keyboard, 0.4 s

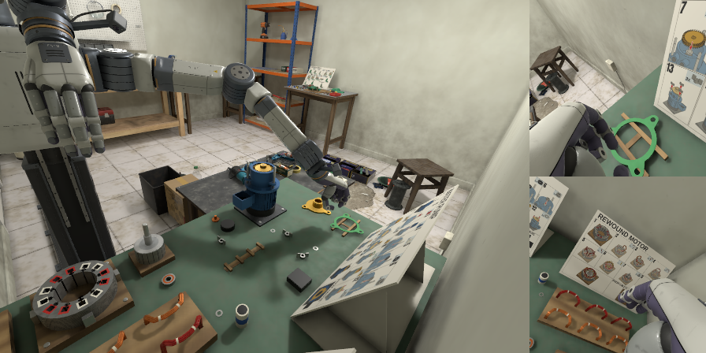R -281 150 389, 1 100 0, 59 0 -81, 96, tips 15 -12 123, 21 106 124, 4 106 125, -13 107 122, -28 104 102. L 262 461 649, 11 97 -20, -88 1 -47, 10, tips 18 -29 107, 18 -64 107, 6 -43 74, -10 -40 66, -21 -39 60. Base. Camera 537, 3 48 88, 100 -6 0

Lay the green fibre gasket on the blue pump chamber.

L> d20 f49 s12 k2 q14 l2
